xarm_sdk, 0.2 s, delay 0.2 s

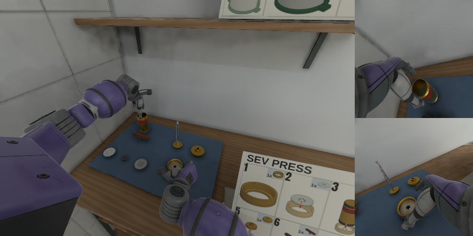R 418 240 47, 35 68 -65, 88 -47 0, 66, tips 15 -8 124, 15 101 125, 6 44 75, -10 40 66. L 551 560 139, 0 0 -100, -76 -65 0, 75, tips 15 -2 125, 24 -92 126, 6 -92 125, -10 -41 66. Base. Camera 109 47 572, 68 43 -59, 54 -84 0
right.set_servo_cartesian([418.1, 239.5, 47.3, -179.7, -49.7, 61.9])
right.set_gripper_position(584)
right.move_thumb(15.2, -8.4, 124.2)
right.move_index(15.5, 101.3, 124.6)
right.move_middle(6.0, 43.7, 74.7)
right.move_ring(-10.0, 40.2, 66.4)
left.set_servo_cartesian([551.1, 560.0, 139.1, -179.9, 0.0, -49.8])
left.set_gripper_position(665)
left.move_thumb(15.1, -1.9, 124.7)
left.move_index(23.7, -91.6, 125.9)
left.move_middle(6.4, -92.3, 125.5)
left.move_ring(-9.8, -40.7, 66.2)
base.move(0.0, 0.0, 0.0)

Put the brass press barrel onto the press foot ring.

right.set_servo_cartesian([426.9, 255.5, 32.1, -179.7, -49.7, 61.9])
right.set_gripper_position(341)
right.move_thumb(15.3, 11.1, 124.6)
right.move_index(15.5, 83.2, 125.7)
right.move_middle(6.0, 43.7, 74.8)
right.move_ring(-10.0, 40.2, 67.0)
left.set_servo_cartesian([551.2, 557.9, 108.2, -180.0, 0.0, -49.8])
left.set_gripper_position(593)
left.move_thumb(15.1, -5.8, 124.7)
left.move_index(23.6, -88.1, 125.9)
left.move_middle(6.4, -87.4, 125.5)
left.move_ring(-9.8, -40.7, 65.9)
